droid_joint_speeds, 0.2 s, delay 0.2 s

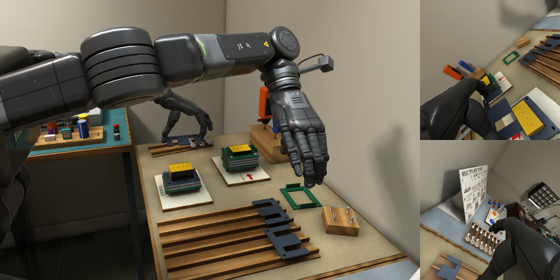R joints 114 18 -116 51 78 -105 112, 630 -308 241, 0 -9 -100, 2 -100 9, 96, tips 16 -24 117, 21 94 125, 4 98 125, -13 117 116, -28 112 97. L joints 89 33 -84 119 46 -90 82, 483 68 147, 8 0 -100, -100 2 -8, 91, tips 16 25 117, 21 -82 126, 4 -81 126, -13 -117 116, -28 -113 96. Torso joints 256. Base. Camera 352 -766 529, 21 88 -42, 97 -23 0

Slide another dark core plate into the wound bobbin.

[0.01, 0.00, 0.00, 0.02, 0.00, -0.01, 0.01, 0.00, 0.000, 0.000, 0.000, 0.000, 0.000, 0.000, 0.000, 0.000, 0.000, 0.000, 0.000, 0.000, 0.000, 0.000, 0.000, 0.00, 0.01, 0.00, 0.01, 0.00, 0.00, 0.00, 0.21, 0.000, 0.000, 0.000, 0.000, 0.000, 0.000, 0.000, 0.000, 0.000, 0.000, 0.000, 0.000, 0.000, 0.000, 0.000, 0.000, -0.007, -0.003, 0.03]
